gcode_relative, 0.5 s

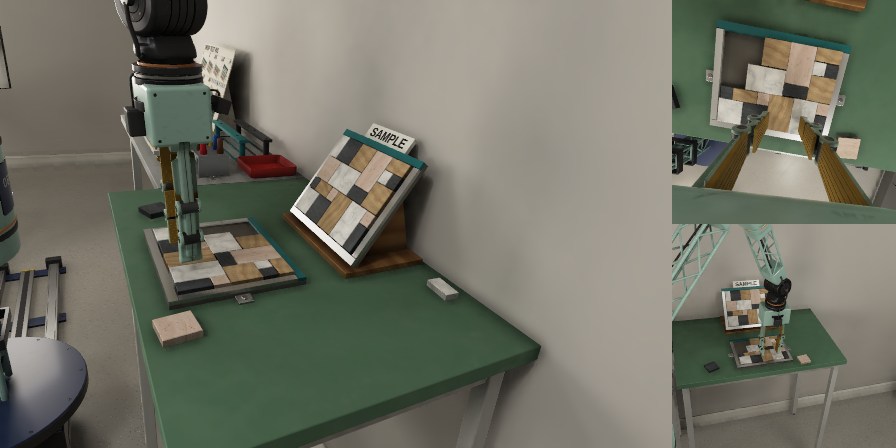R 434 -592 63, 4 2 -100, 4 -100 -2, 60. Base. Camera 309 -1283 384, 46 80 -38, 88 -47 8

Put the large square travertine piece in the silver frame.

G91 G1 X-26.8 Y-100.7 Z-6.1 A-0.2 B1.1 C1.7 S60.3
